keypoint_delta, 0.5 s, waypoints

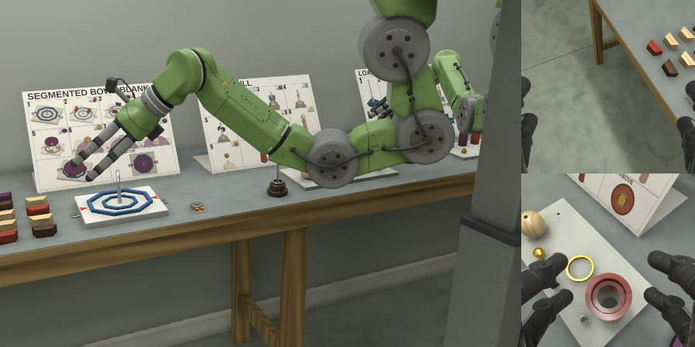R 375 437 1743, -72 67 18, 24 0 97, 67, tips 18 -41 147, 18 42 147, -18 41 147, -18 -41 147. L -311 347 1041, -74 67 2, 3 0 100, 126, tips 18 74 147, 18 -74 147, -18 -74 147, -18 74 147. Base. Camera 603, 1 34 94, 100 -2 0

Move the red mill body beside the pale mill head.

R493537501498500497500498505t500500500i500500500m500500500r500500500 L500500500499500499500501499t500500500i500500500m500500500r500500500 B500500500
